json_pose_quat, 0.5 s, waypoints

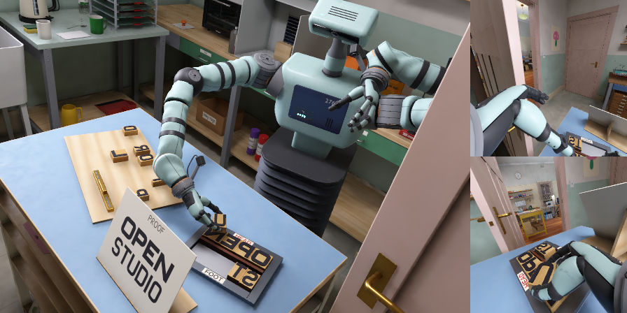R 592 -80 71, -40 73 -56, 88 47 -1, 30, tips 13 10 104, 12 67 105, 5 38 53. L 458 121 412, 52 -51 -69, -76 -64 -10, 81, tips 13 10 103, 18 -89 104, 3 -89 105. Base. Camera 1283 205 771, -78 -31 -55, -45 88 15
{"right": {"position": [0.592, -0.080, 0.071], "rotation": [0.403, -0.455, -0.758, -0.237], "gripper": 0.030, "thumb": [0.013, 0.010, 0.104], "index": [0.012, 0.067, 0.105], "middle": [0.005, 0.038, 0.053]}, "left": {"position": [0.458, 0.121, 0.412], "rotation": [0.125, 0.824, -0.407, 0.375], "gripper": 0.081, "thumb": [0.013, 0.010, 0.103], "index": [0.018, -0.089, 0.104], "middle": [0.003, -0.089, 0.105]}, "base": [0.000, 0.000, 0.000]}

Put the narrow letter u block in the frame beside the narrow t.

{"right": {"position": [0.659, -0.034, 0.068], "rotation": [0.340, -0.607, -0.645, -0.317], "gripper": 0.015, "thumb": [0.014, 0.025, 0.103], "index": [0.014, 0.052, 0.103]}, "left": {"rotation": [0.126, 0.824, -0.406, 0.375]}}
